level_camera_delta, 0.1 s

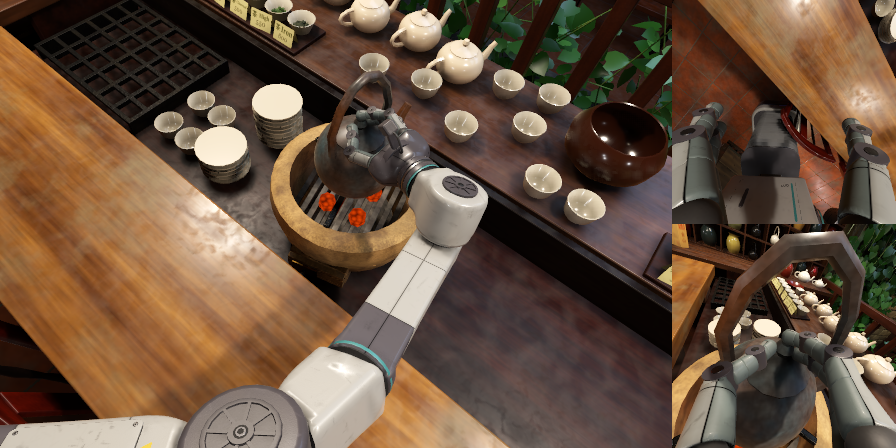R 69 540 518, -45 26 86, 78 -36 51, 10, tips 0 -17 145, 12 6 146, -12 16 147. L -631 379 416, 0 100 0, 100 0 8, 126, tips 0 75 145, 12 -74 147, -12 -74 147. Camera 744, 4 86 52, 100 -5 0

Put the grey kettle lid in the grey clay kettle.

R500501500500500500490t500503499i500499500m500496499 L500500500500500500500
